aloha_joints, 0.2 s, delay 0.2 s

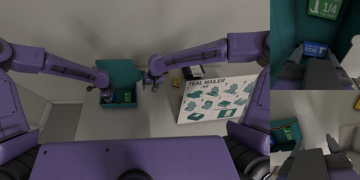R joints 121 29 47 115 -55 -65 85, 431 -112 126, 1 1 -100, 5 -100 -1, 76. L joints 119 24 31 114 -65 -47 -9, 424 158 40, 0 1 -100, -100 0 0, 77. Torso joints 778. Base. Head -2 61. Camera 115 -3 675, 48 -2 -88, -4 -100 0
[2.076, 0.425, 0.544, 1.987, -1.137, -0.813, -0.152, 0.82, 2.118, 0.511, 0.813, 2.004, -0.967, -1.140, 1.480, 0.81, 0.778, 0.000, 0.000, 0.000, -0.038, 1.069]

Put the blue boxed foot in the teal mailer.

[2.016, 0.399, 0.528, 1.952, -1.196, -0.765, -0.134, 0.92, 2.005, 0.620, 0.814, 1.673, -0.875, -1.265, 1.072, 0.93, 0.778, 0.000, 0.000, 0.000, -0.035, 1.068]
